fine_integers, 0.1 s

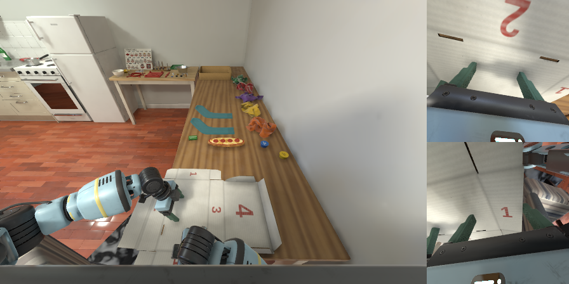R 223 102 31, 10 31 -95, -100 4 -9, 103. L 393 150 17, -1 -30 -95, 100 -5 0, 90. Base. Head 0 41. Camera 112 -1 638, 75 0 -66, 0 -100 0
22253,10232,3115,-19837,20348,2215,10255,39294,14981,1731,21082,20050,-3242,8968,0,0,0,-10,7203

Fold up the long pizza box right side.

24100,10230,5229,-19762,20491,2296,9930,39105,15052,216,21117,20044,-3096,9038,7,6,3,-21,7222
